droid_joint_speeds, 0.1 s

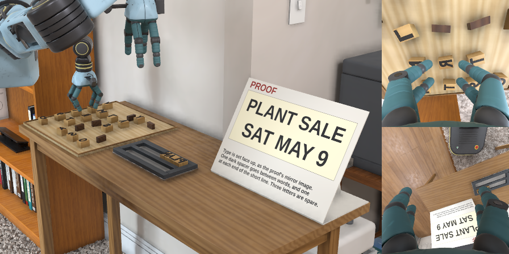R joints 134 75 -105 125 -64 106 143, 343 -278 426, 0 0 -100, 0 100 0, 112, tips 19 -66 131, 19 66 131, -19 66 131, -19 -66 131. L joints 5 97 -48 104 83 -47 28, 306 507 68, -1 5 -100, -97 -24 0, 44, tips 18 30 131, 19 -30 131, -19 -29 131, -19 29 131. Torso joints 738. Base. Camera 47 -1586 736, 28 90 -34, 95 -30 0

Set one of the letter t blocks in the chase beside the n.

[0.00, 0.00, 0.00, 0.00, 0.00, 0.00, 0.00, 0.00, 0.000, 0.000, 0.000, 0.000, 0.000, 0.000, 0.000, 0.000, 0.000, 0.000, 0.000, 0.000, -0.04, -0.06, -0.27, -0.64, 0.64, 0.26, -0.92, 0.61, 0.000, 0.000, 0.000, 0.000, 0.000, 0.000, 0.000, 0.000, 0.000, 0.000, 0.000, 0.000, 0.000, 0.000, 0.000, 0.00]
